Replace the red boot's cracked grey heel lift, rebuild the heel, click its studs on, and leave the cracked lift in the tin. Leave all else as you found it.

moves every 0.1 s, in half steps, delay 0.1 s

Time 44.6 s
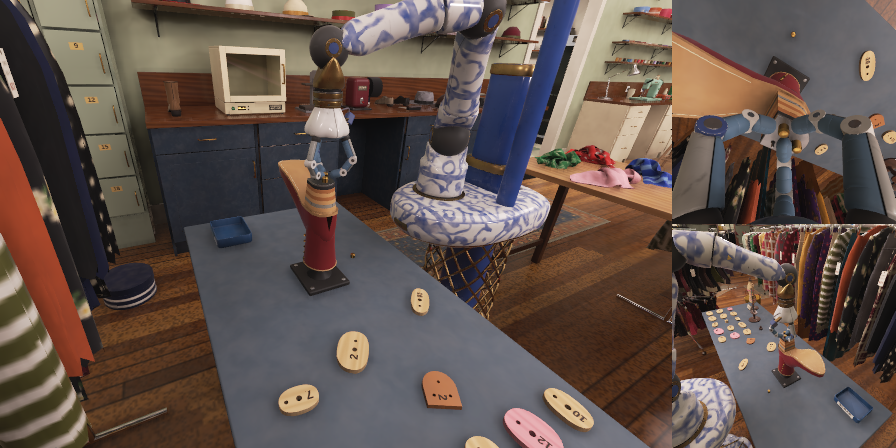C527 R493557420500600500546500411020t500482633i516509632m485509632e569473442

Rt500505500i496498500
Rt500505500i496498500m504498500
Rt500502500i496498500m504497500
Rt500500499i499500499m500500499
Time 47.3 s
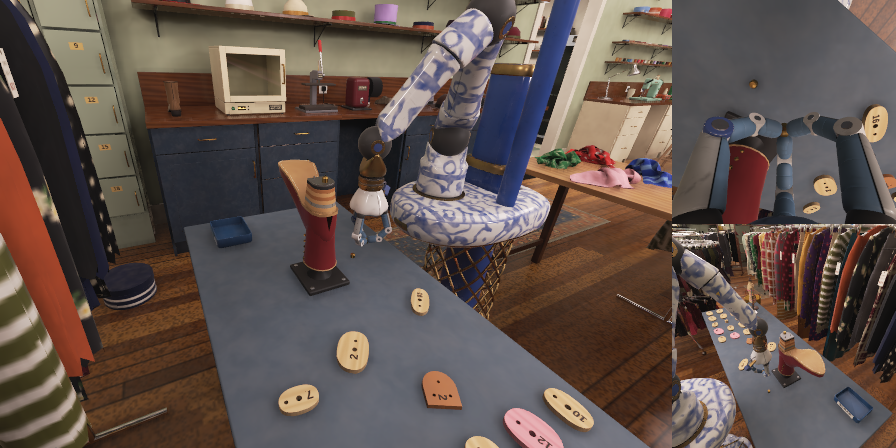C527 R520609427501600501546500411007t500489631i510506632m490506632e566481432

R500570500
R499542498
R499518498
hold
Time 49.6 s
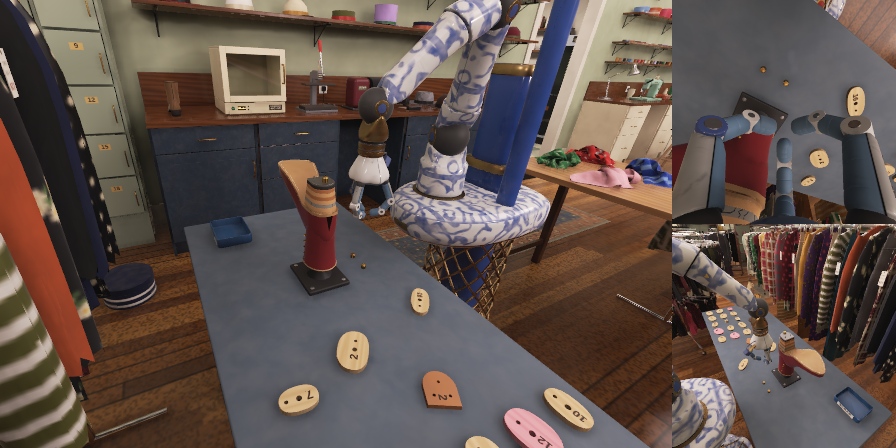C527 R516576425500600499546500411019t500482632i515509632m485509632e579467451

R450386473e496496509
R437398465e483512478
R423418456e467526450
R419440454e454534439
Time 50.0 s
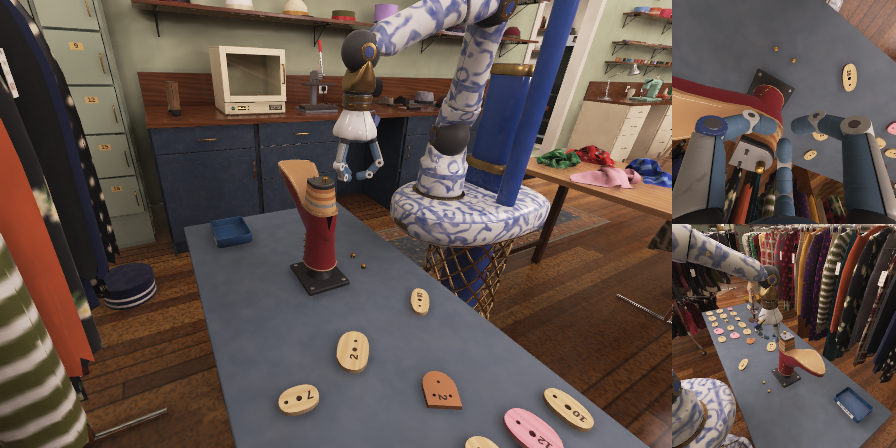C527 R503554418500600500546500411019t500482632i515509632m485509632e576469448

R434476464e454534448
R457508476e467528461
R477530488
R491538496
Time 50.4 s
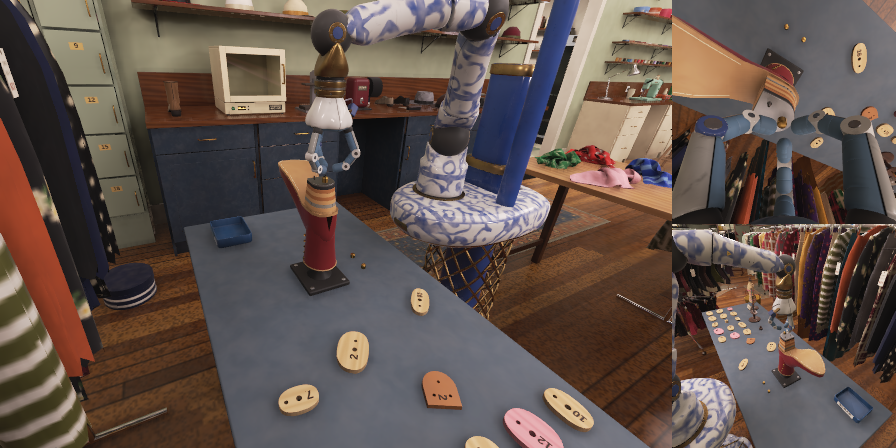C527 R493554412500600500546500411019t500482632i515509632m485509632e568475439

R500528500
hold
hold
hold
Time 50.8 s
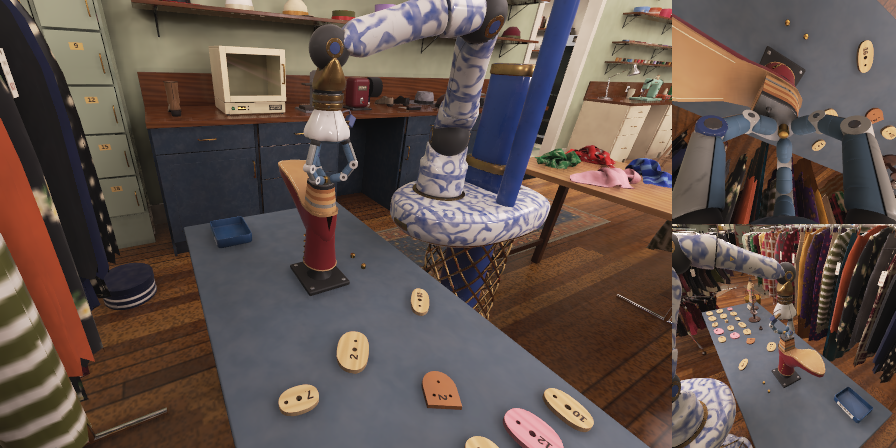C527 R493558412500600500546500411019t500482632i515509632m485509632e568476439

Rt500505500i496498500m504497500
hold
Ri496498500
Rt500504500i496497500m504498500
Rt500499500i496497500m504498500
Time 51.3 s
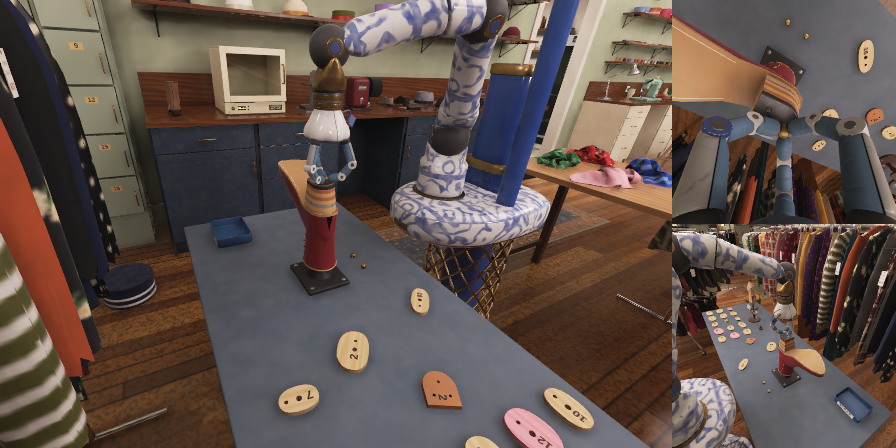C527 R493557413500600500546500411010t500487633i511506633m489507633e568476439

Rt500505497i493496495m508496495
Rt500511492i486492487m515491487
Rt500516488i480489480m520488480
R500496500
R500490500i481489482
R500484500
R500478500
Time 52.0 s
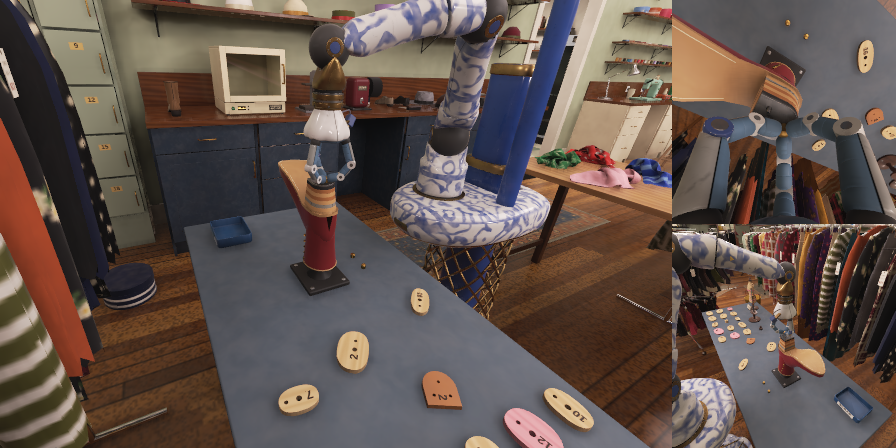C527 R493557412500600500546500411007t500488632i510506632m490506632e568475439

R500474500
R500466500
R507464501
R521472497
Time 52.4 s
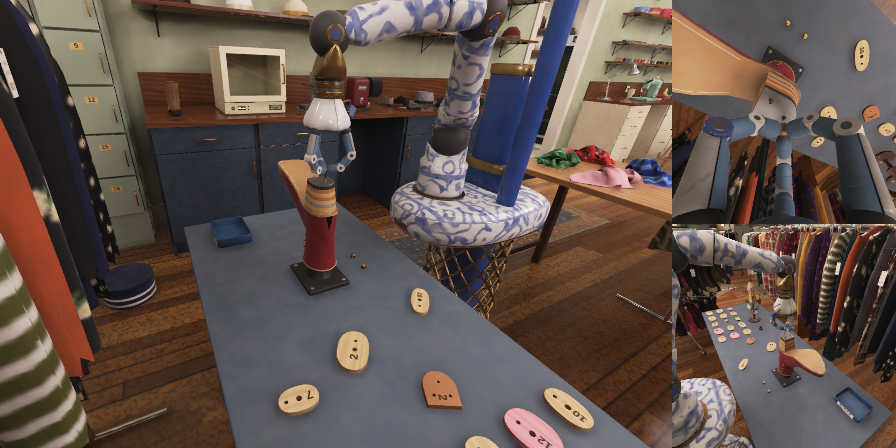C527 R493550412500600500546500411007t500488632i510506632m490506632e569474441

R542500493e532488512
R564536492
R576570489
R572592489
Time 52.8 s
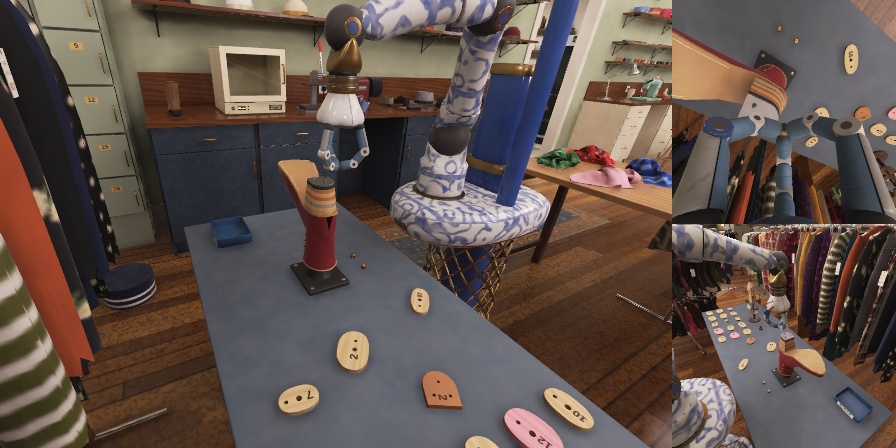C527 R503554411500600500546500411007t500488632i510506632m490506632e577471445

R560608492e523510480
R544618493e512524461
R529624495e498532451
R520626495e485540444
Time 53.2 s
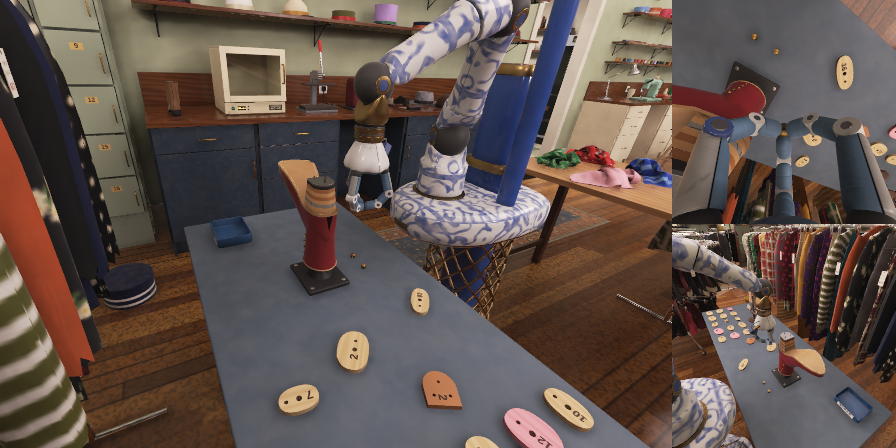C527 R515578409500600500546500411007t500488632i510506632m490506632e580475437

R512626498e475546443
R509628500e465552442
R504620500e461554446
R502608499e458552455
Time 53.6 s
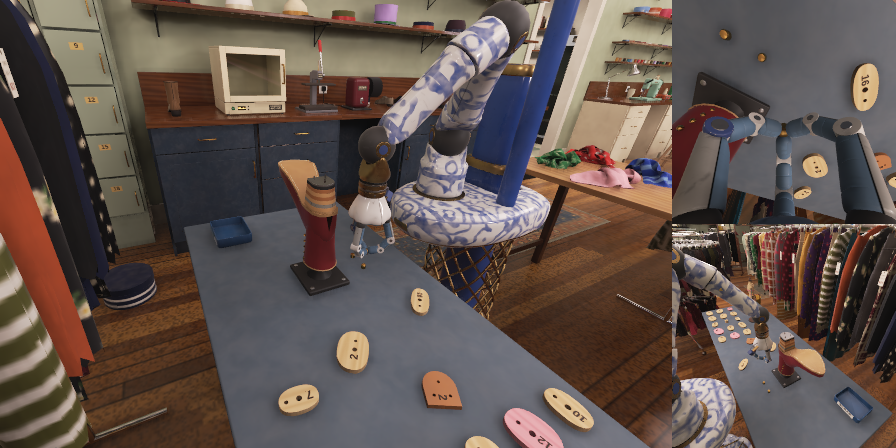C527 R518606409500600501546500411007t500488632i510506632m490506632e573487425

R500584500
R500554500
R500528500
R499510498
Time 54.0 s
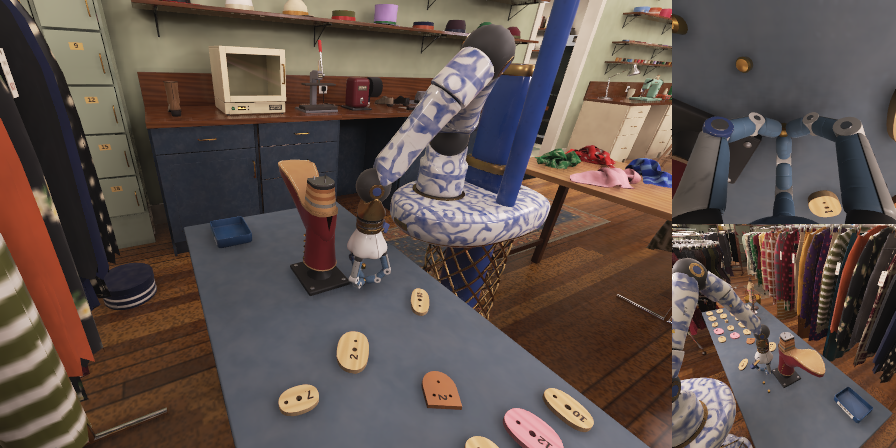C527 R519622409501600500546500411007t500488632i510506632m490506632e567494420

Rm518489483
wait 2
Rt500508494i489494492m510494492
Rt500499500i499500500m501500500
Ri501500500m499500500
Rt500498500i501501500m498501500
R500500500t500498500i502501500m498501500
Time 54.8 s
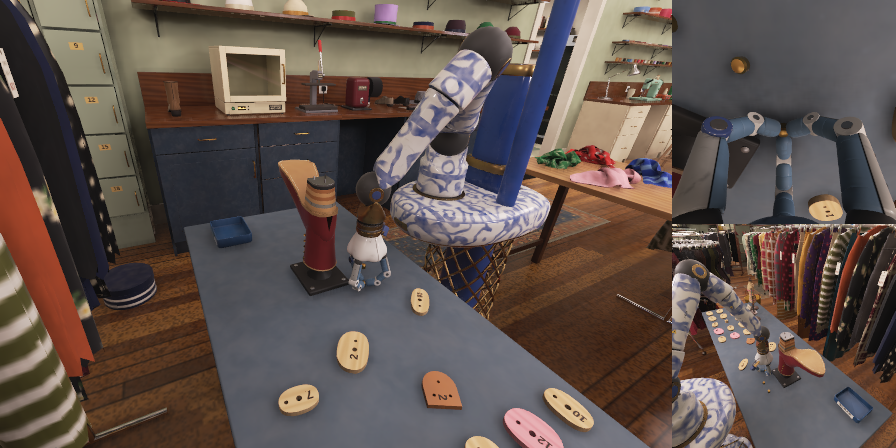C527 R519622409500600500546500411010t500486632i511506632m489506632e566494420

Rt500497500i502502500m498502500
Rt500495500i505503500m496503500
Rt500497500
Ri503501501m497501501
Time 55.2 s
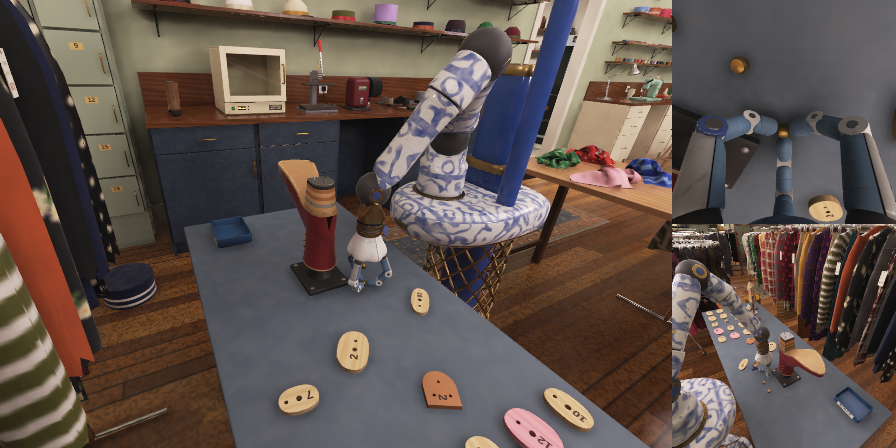C527 R519622409500600500546500411019t500482632i515509632m485509632e566494420

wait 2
R500498500
hold
R500498500
hold
R500498500
R500488500
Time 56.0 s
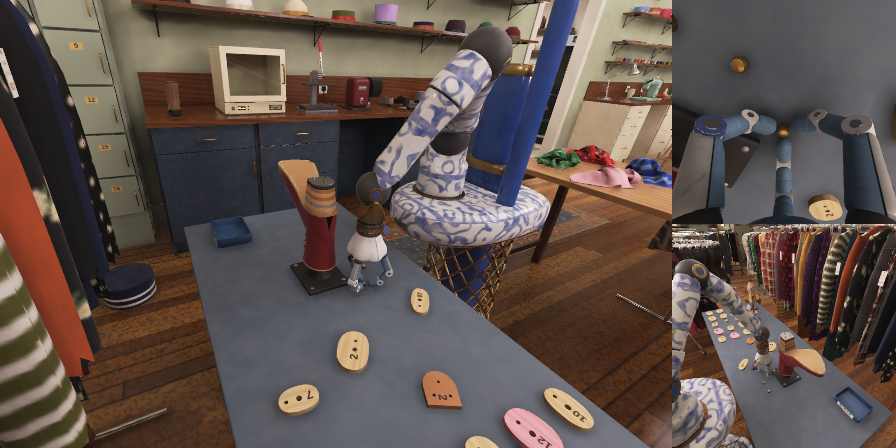C527 R519622409500600500546500411021t500482632i516509633m484509633e567493420

R500472500
R500462500
R500462500
R501472502
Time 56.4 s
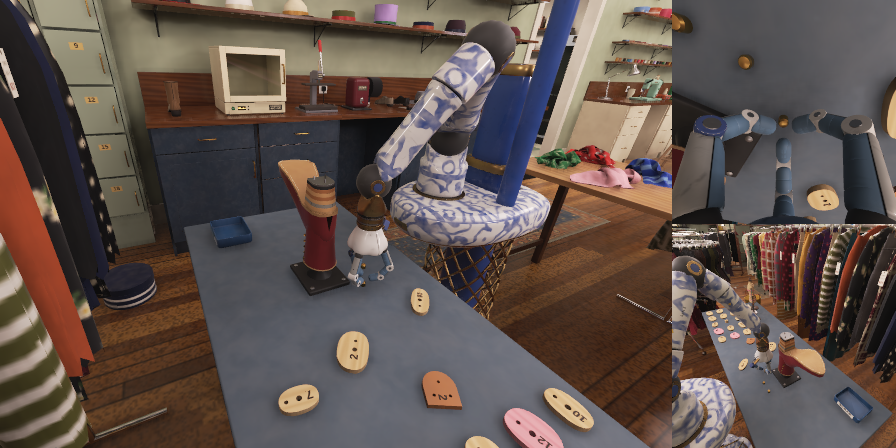C527 R519616408500600500546500411021t500482632i516509633m484509633e569489423

R501486502
hold
hold
hold
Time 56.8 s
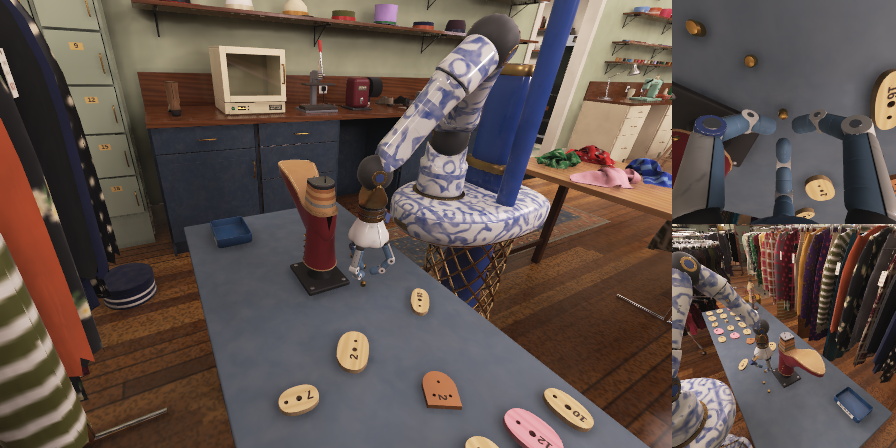C527 R519613409500600500546500411021t500482632i516509633m484509633e570488424

Rt500497503i502502502m498502502
Rt500484512i513508511m487508511
Rt500464516i533520516m467520516
Rt500446511i547527511m453527511
Rt500454503i542524503m458524503
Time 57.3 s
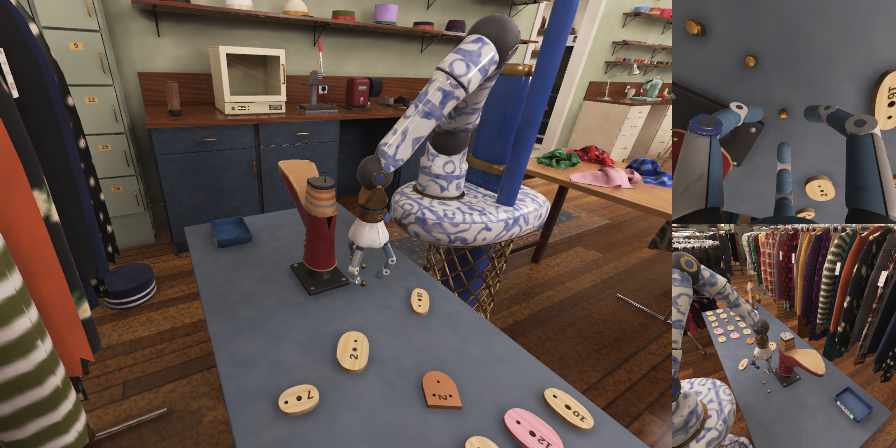C527 R519613409500600500546500411091t500446649i546527649m454527649e570488424

Rt500472497
hold
Rt500497499
hold
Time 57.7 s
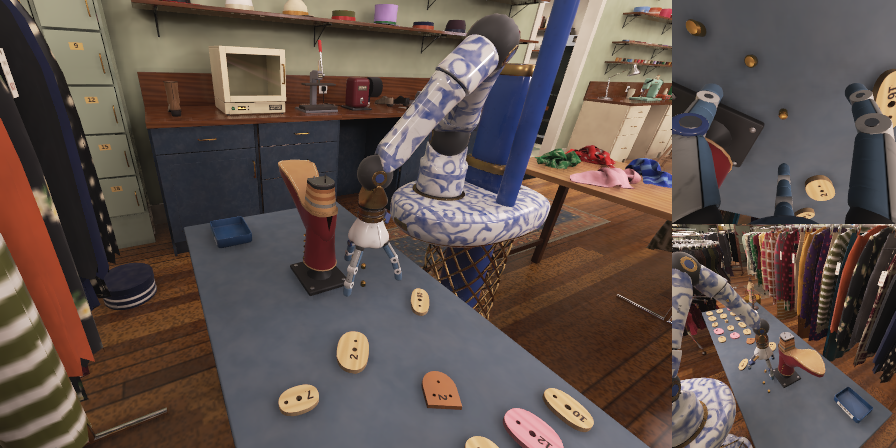C527 R519613409500600500546500411142t500418646i571541647m429541647e570488424

R500488500t500511500i495497499m505497499e512498500
R500464500t500513500i490494500m510495500
R500440500t500511499i491495499m509495499
R498422501t500507499i491495499m509495499
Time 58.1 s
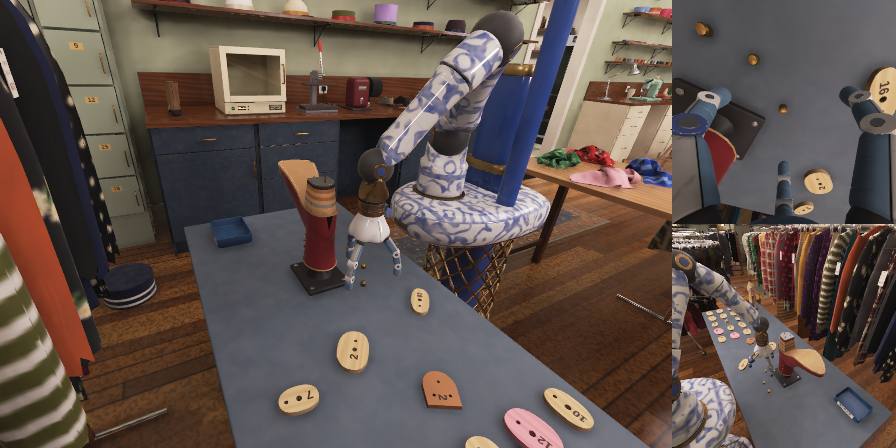C527 R519606409500600500546500411126t500430647i562536647m438536647e573485426

R497414502t500506500i491495500m509494500e530462538
R497412502t500505500i490494500m510494500e529466539
R495410503t500505500i489494500m511494500e521466541
R490410503t500506500i490494500m510494500e516468541
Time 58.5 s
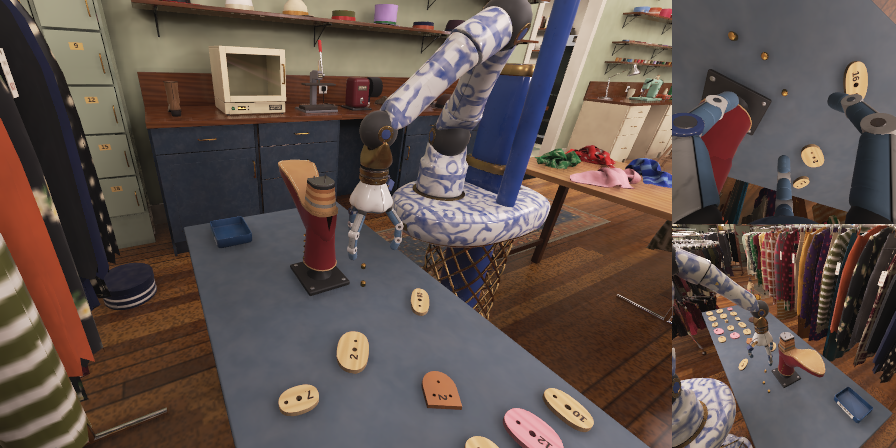C527 R518587409500600499546500411104t500438646i551529647m449529647e579476436

R486410503t500507500i490494500m511494500e511474540
R481412504t500508500i496498500m504497500e504478537
R478414506t500508500i496498500m504497500e500482532
R472416507t500508500i497498500m503498500e493486525
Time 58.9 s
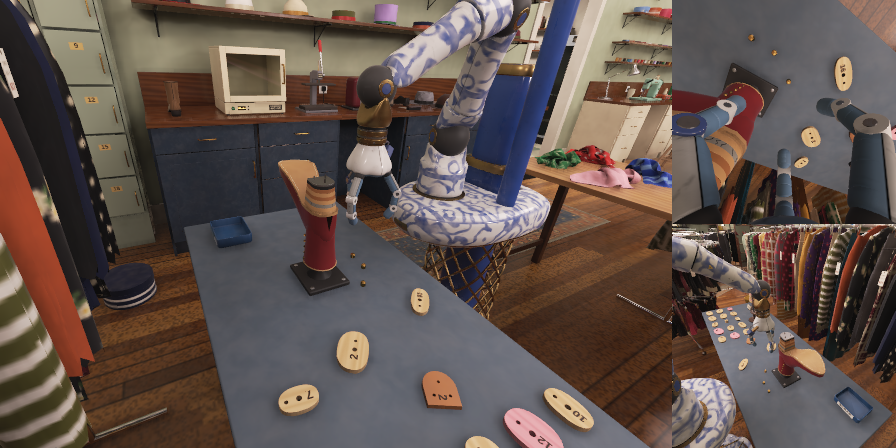C527 R514568410500600499546500411085t500447646i543525647m458524647e580471444

R460422511t500499500i499499500m501500500e486492515
R446430514t500506499i488493498m512493498e476500502
R435442516t500502500i498499500m501500500e466508489
R426454516t500505500e456514479
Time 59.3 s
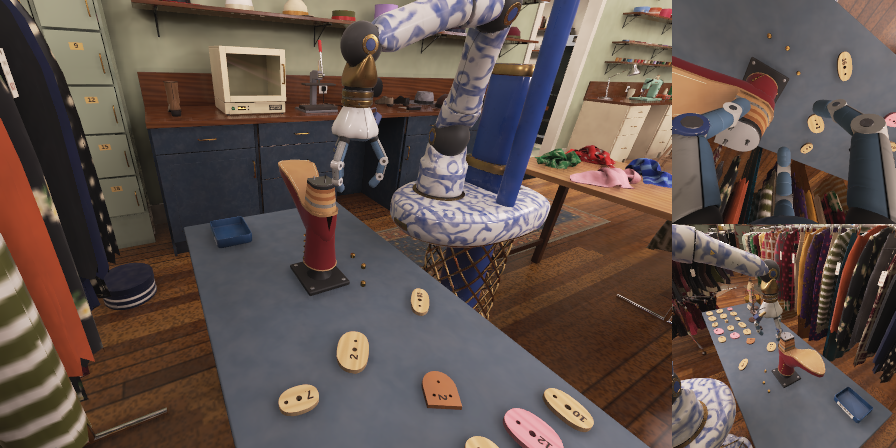C527 R503553413500600500546500411070t500452646i535520646m465520646e576471445

R431476516
R447506512
R467530507
R486546503
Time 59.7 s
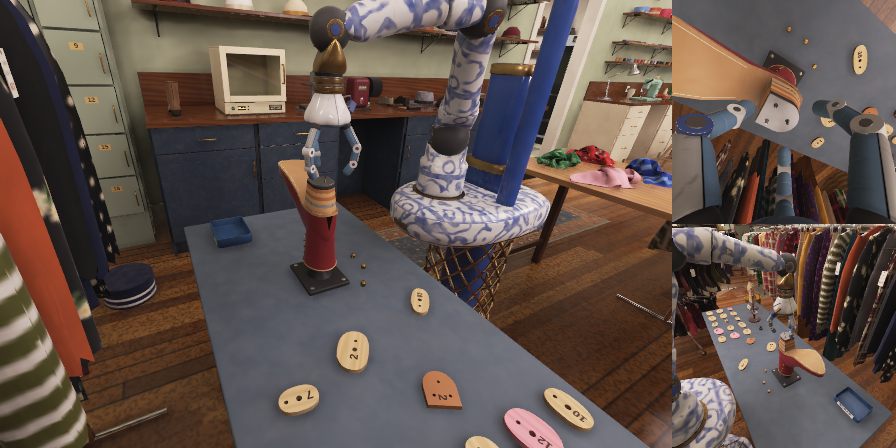C527 R491553415500600500546500411075t500454646i539522647m461523647e568474441

R497556502
R500558500e497514479
R499552498
R499540498
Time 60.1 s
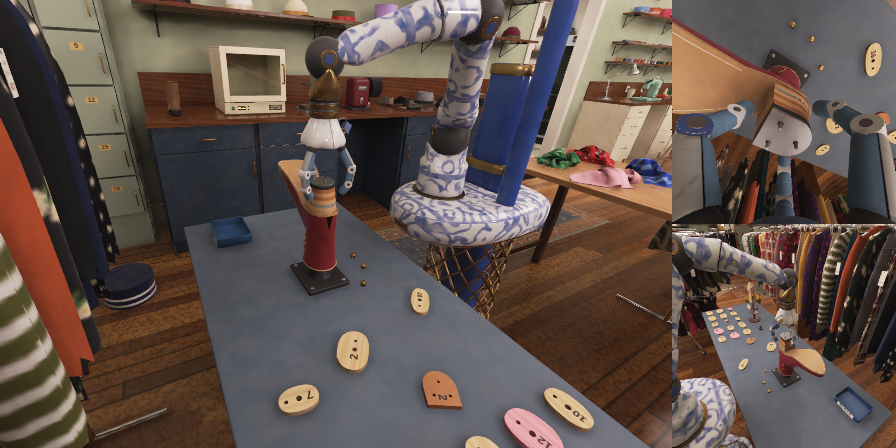C527 R491565415500600500546500411075t500454646i539522647m461523647e566477437

R501526502
hold
hold
hold
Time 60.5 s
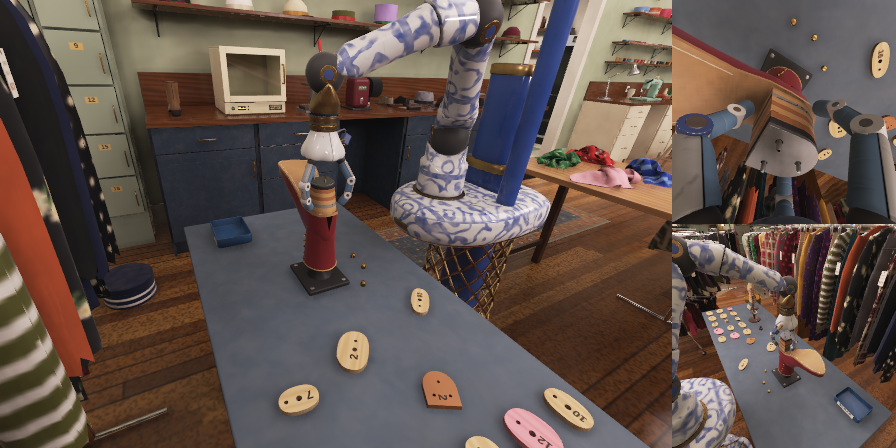C527 R491568415500600500546500411075t500454646i539522647m461523647e566478436

hold
Rt500505500i496498500m504497500
hold
Rt500505500i496497500m504497500
Rt500505500i496497500m504498500
Rt500505500i496497500m505498500
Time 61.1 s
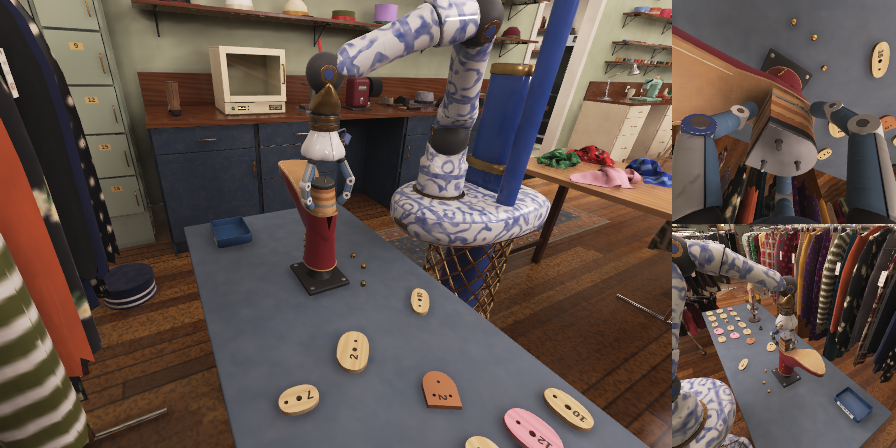C527 R491568415500600500546500411066t500459646i535520647m464520647e566478436

Rt500505500i495498500m505498500
Rt500505500i499500500m504498500
Rt500501500i498499500m502499500
Rt500504499i493496498m506496498
Rt500507498i488493497m510494497
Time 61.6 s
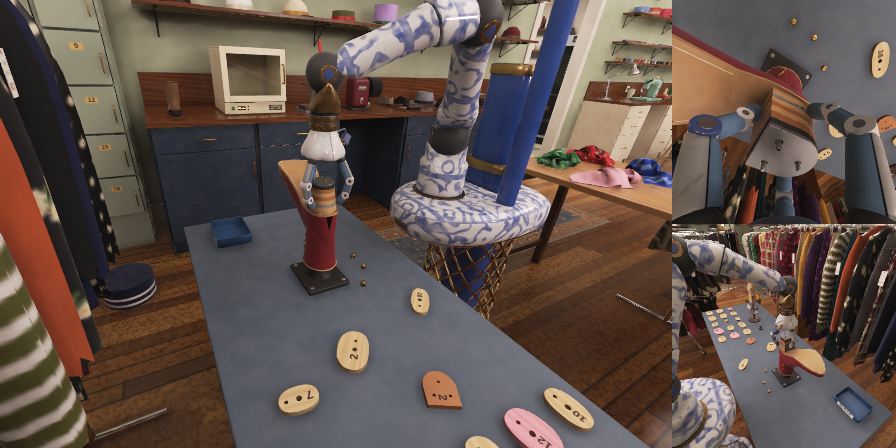C527 R491568415500600500546500411058t500464647i532519647m468518647e566478436

R500494500m510494497
R500482500i490494497
R500464500
R500448500
R500440500
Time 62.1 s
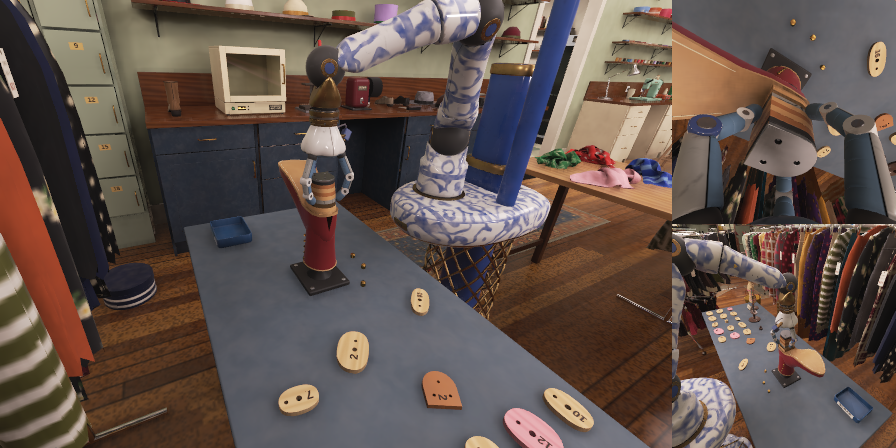C527 R491563415500600500546500411056t500464646i531518647m468518646e567476439

R501436502e508492514
R507444496
R516456484
R530474467
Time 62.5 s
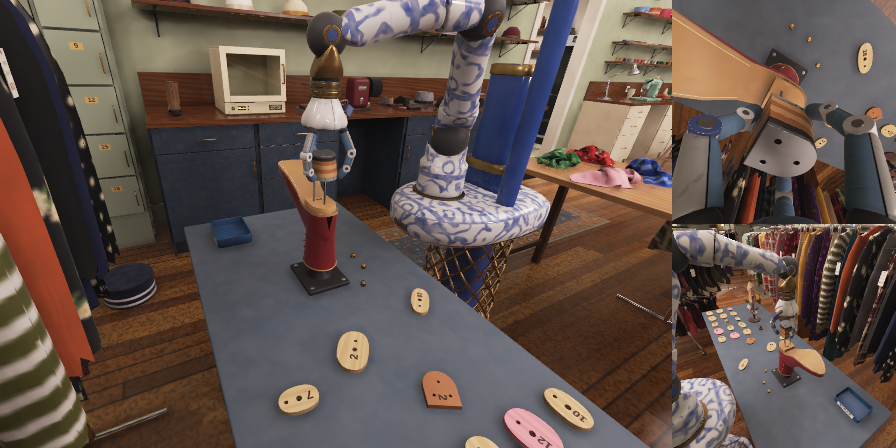C527 R492550414500600500546500411056t500464646i531518647m468518646e569474442

R551496444
R561516433
R561532436e533510477
R553556443
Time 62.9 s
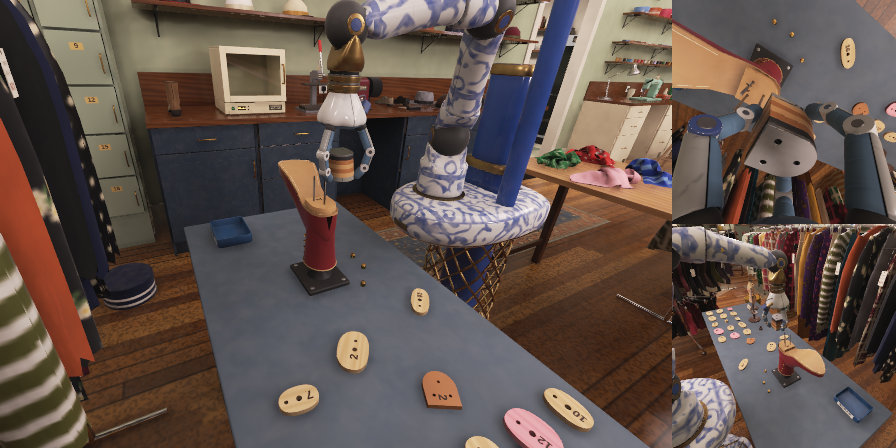C527 R503551403500600500546500411056t500464646i531518647m468518646e576474439

R545584449
R537604459
R526614469e507536455
R518620479e502544451
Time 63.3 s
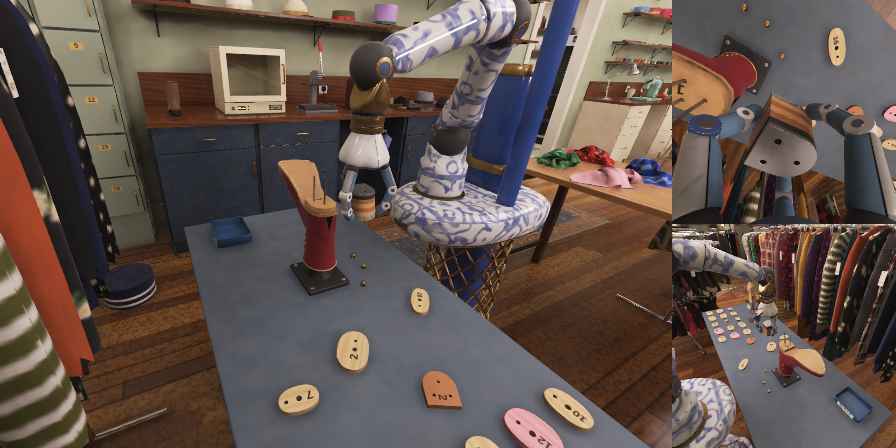C527 R512570392500600500546500411056t500464646i531518647m468518646e578481430

R513624486t500507498m510496497e493546451
R507624492e485548453
R503622494e480552456
R503612496e477552460
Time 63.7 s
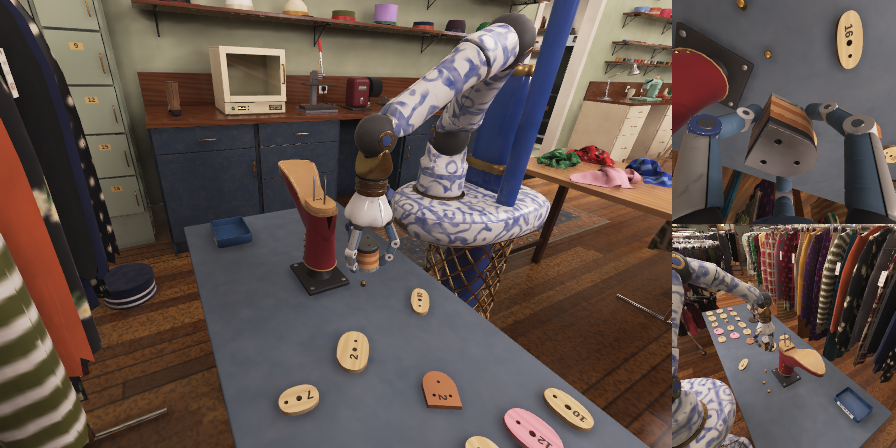C527 R515598389500600500546500411056t500464646i532518647m469518646e576492419

R500594500e480546468
R498572501
R498550501
R500528500
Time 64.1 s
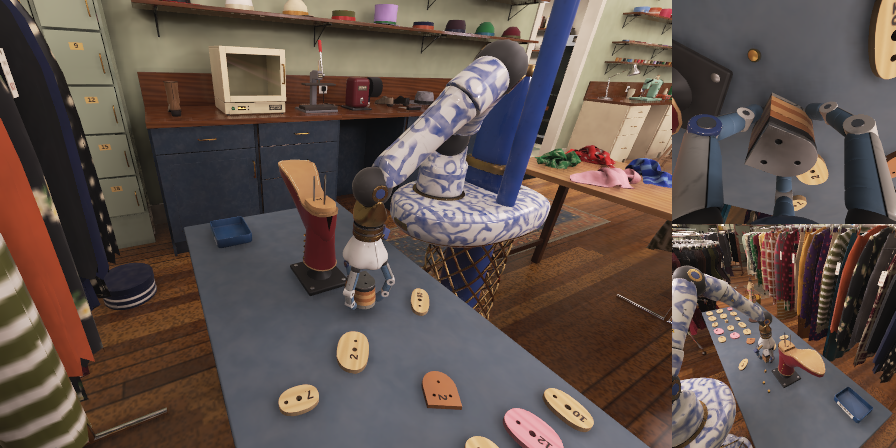C527 R515617389501600500546500411056t500464646i532518647m469518646e571501414

R500510500
hold
R500500500501498502500
hold
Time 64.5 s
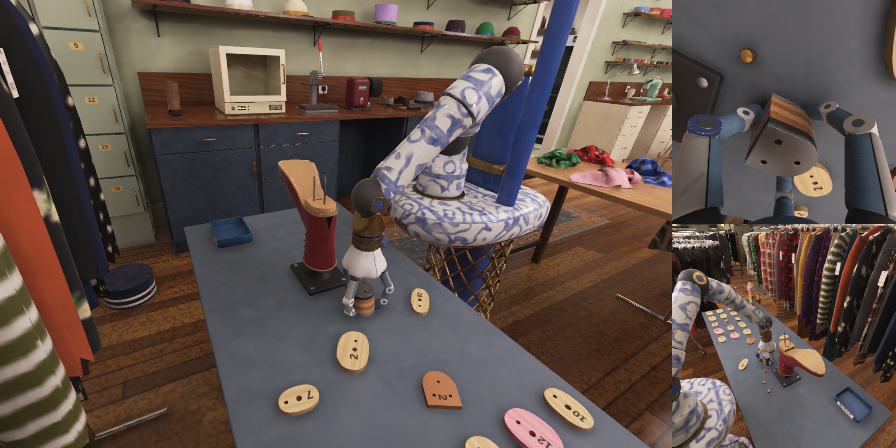C527 R515619389501600500546500411056t500464646i532517646m469518646e571501413

hold
hold
Rt500503499i495497499m505498499
Rt500499500i500499500m501500500
Ri501500500m499500500
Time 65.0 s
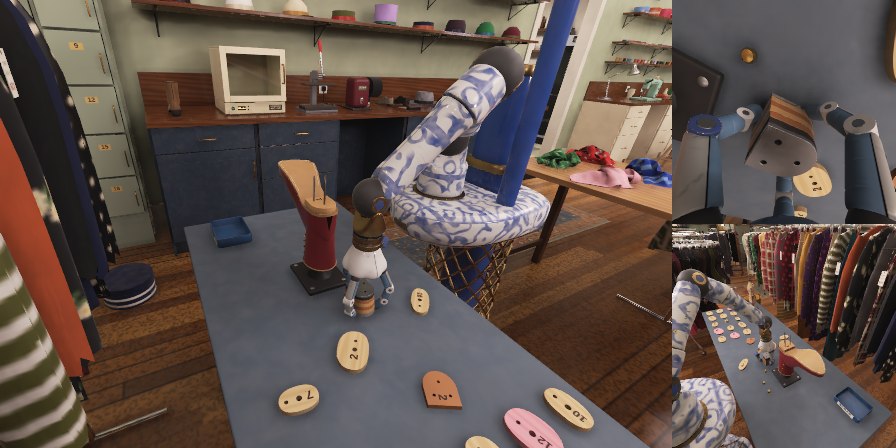C527 R515619389500600500546500411057t500464646i532518646m468518646e571501413

Rt500499500i502501500m499501500
Rt500498500i502501500m499501500
Rt500497500i503502500m498502500
Rt500494500i506504500m495503500
Ri507505500
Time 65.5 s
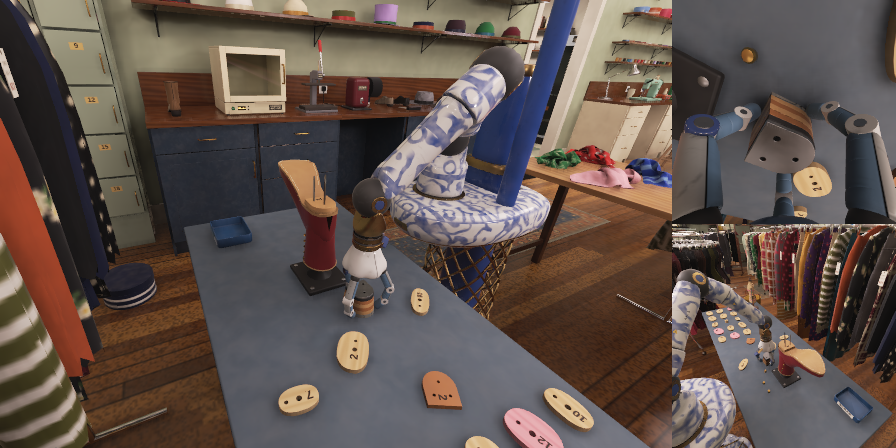C527 R515619389500600500546500411062t500461646i534519646m466520647e571501413

Rm497502500
Ri505503501
Ri503502501
hold
R500498500
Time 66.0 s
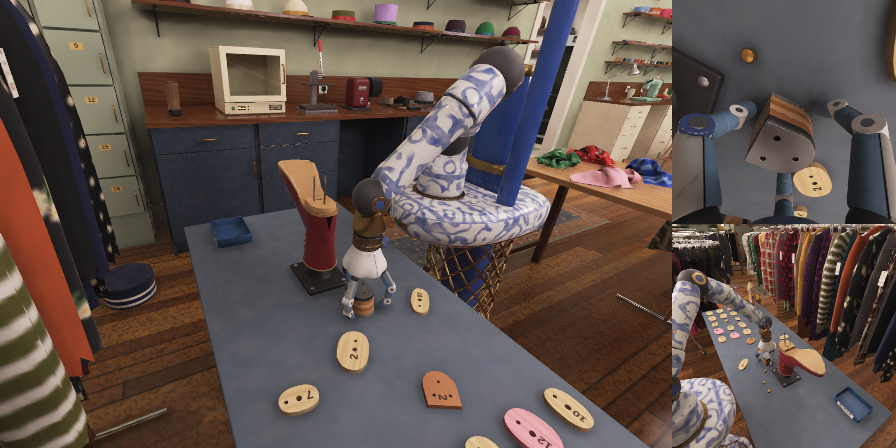C527 R515619389500600500546500411073t500456646i540523647m462522646e571501413

Ri501501501
R500486500i499500500
R501466502i497499500
R501444502
R501432502i498499500
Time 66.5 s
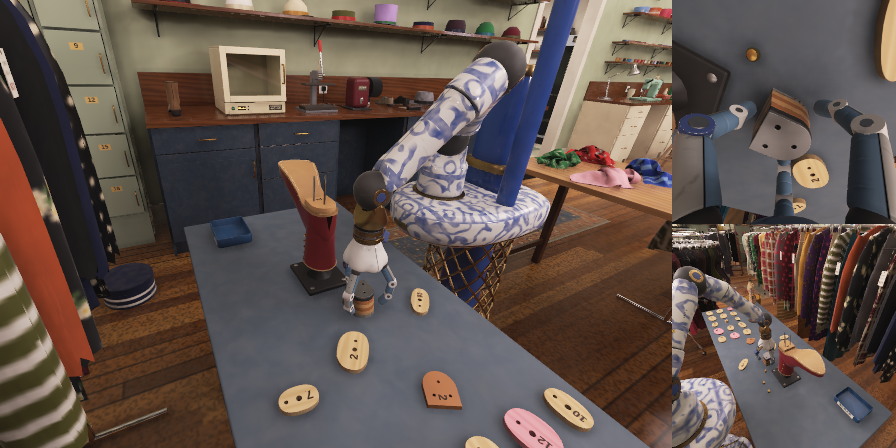C527 R515612389500600500546500411072t500456646i539523647m462522646e573497416

R506434490i499499500e521472518
R516448475500496500500e525486509
R530466451500488500500e525498500
R544480423500478500500e525512491
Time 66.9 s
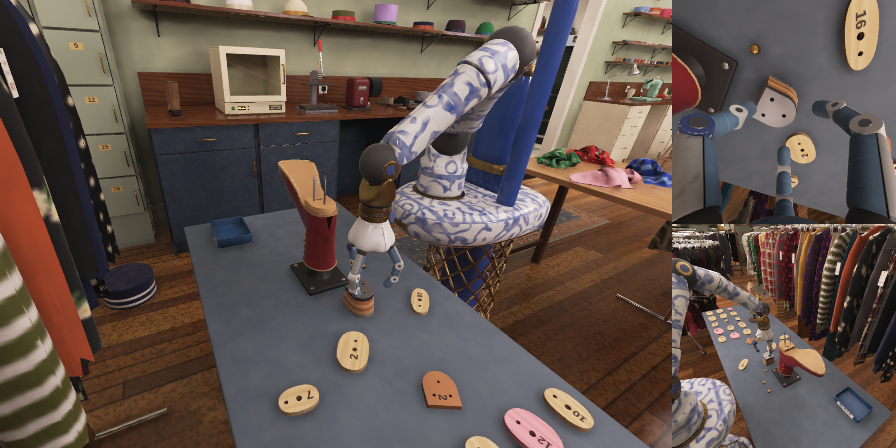C527 R518601384500600500550500413072t500456646i538522647m462522646e578493419

R555492405502472499500e523526480
R560500398500468500500e520534475
R559506400500468500500e515540473
R561510399499468498500e512546473
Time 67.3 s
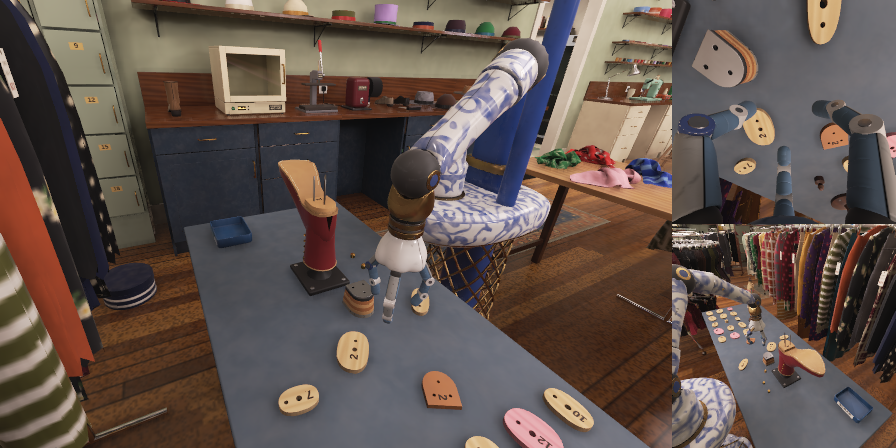C527 R530600362500600501568501427072t500456646i538522647m462522646e583500413

R558514399497466499500e506554469
R557522401498466501500
R549530415498474501500
R536540438497484499500
